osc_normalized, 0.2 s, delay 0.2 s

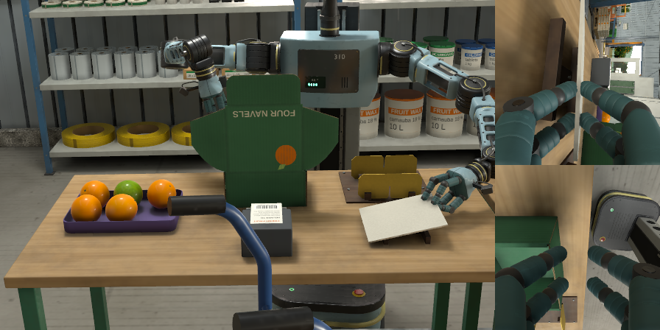R 403 -299 180, -4 26 -96, -99 -15 0, 19, tips 19 -18 131, 19 18 131, -19 18 131, -19 -17 131. L 667 293 59, 59 -76 -29, 12 -27 96, 0, tips 19 8 131, 19 -7 130, -19 -7 130, -19 8 131. Base. Camera 2299 110 792, -92 -16 -36, -16 99 -3

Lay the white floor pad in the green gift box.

[0.000, 0.000, 0.000, 0.000, 0.000, 0.000, 0.65, 0.000, 0.000, 0.000, 0.000, 0.000, 0.000, 0.000, 0.000, 0.000, 0.000, 0.000, 0.000, -0.194, -0.040, 0.162, -0.082, -0.013, -0.122, 1.00, 0.000, 0.000, 0.000, 0.000, 0.000, 0.000, 0.000, 0.000, 0.000, 0.000, 0.000, 0.000, 0.000, 0.000, 0.000]
